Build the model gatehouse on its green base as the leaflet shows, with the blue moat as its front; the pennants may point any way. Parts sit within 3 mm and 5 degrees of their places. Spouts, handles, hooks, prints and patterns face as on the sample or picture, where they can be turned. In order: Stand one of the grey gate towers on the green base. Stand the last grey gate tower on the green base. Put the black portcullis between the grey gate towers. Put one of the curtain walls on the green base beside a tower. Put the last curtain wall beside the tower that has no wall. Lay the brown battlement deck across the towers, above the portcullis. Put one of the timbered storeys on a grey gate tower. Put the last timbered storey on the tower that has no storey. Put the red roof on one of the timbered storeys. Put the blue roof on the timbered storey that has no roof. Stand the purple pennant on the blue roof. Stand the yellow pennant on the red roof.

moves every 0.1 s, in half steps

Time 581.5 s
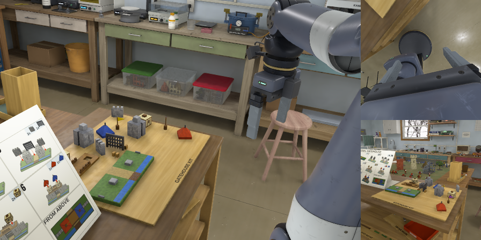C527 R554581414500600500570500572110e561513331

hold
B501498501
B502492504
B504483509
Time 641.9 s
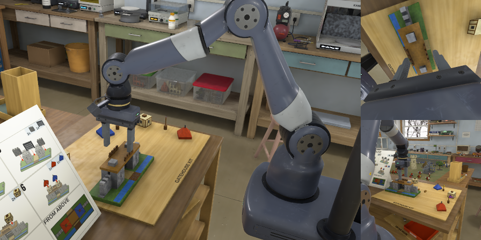C527 R464625457499600499405500531060e540528455

R432476518492506502500
R417490523490508505500
R409502525490510505500
R409508525490510505500
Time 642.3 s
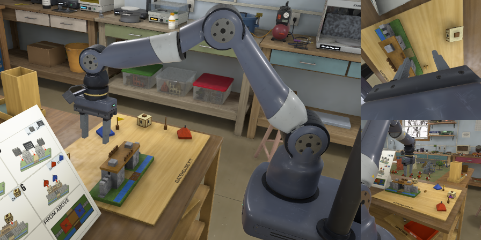C527 R448623460497600492407500536058e529537458

R409516525490510505500
R411520525490508505500
R414530524490508505500
R421536521491508506500
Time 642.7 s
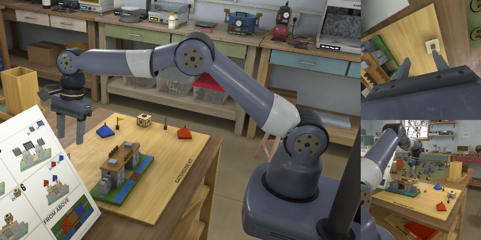C527 R426629466493598484410501543058e514556464

R440538517492506505500
R462536512495504504500
R481528507
R492520502
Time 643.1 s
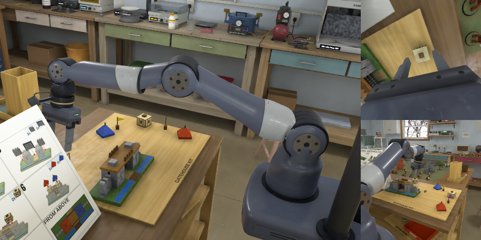C527 R418636468491598481411501545058e507573467

hold
hold
hold
hold
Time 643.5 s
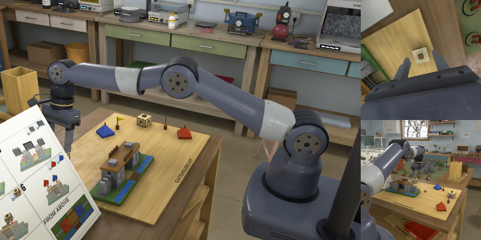C527 R418637468491598481411500545058e507574466

R504508500
R504520500
R504526500
R502530501
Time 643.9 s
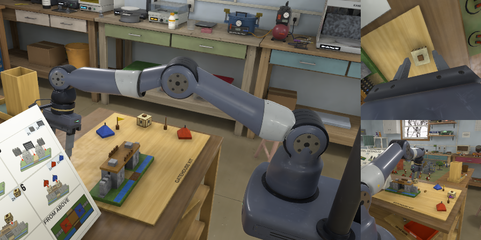C527 R418641468491598481411500545058e507574467

R502524501
R502518501500500500494
R504510500
R504506500
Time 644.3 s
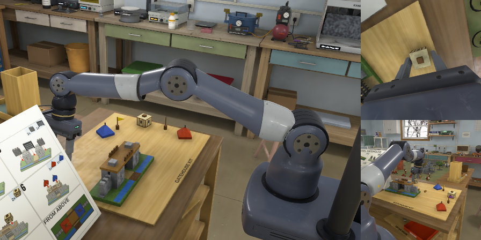C527 R418646468491598481411500545052e506575467

R502500501500500500494
hold
R502498501500500500494
hold
